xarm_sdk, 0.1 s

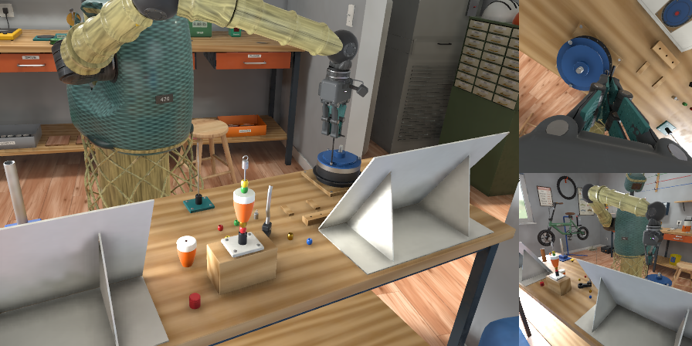R 675 294 183, 1 0 -100, 23 -97 0, 3. Camera 1502 -578 613, -72 54 -44, 58 81 5
arm.set_servo_cartesian([675.5, 294.4, 183.2, -180.0, -0.5, 13.2])
arm.set_gripper_position(24)

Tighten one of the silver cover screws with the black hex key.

arm.set_servo_cartesian([675.3, 299.2, 180.0, -179.6, -0.2, -11.9])
arm.set_gripper_position(0)
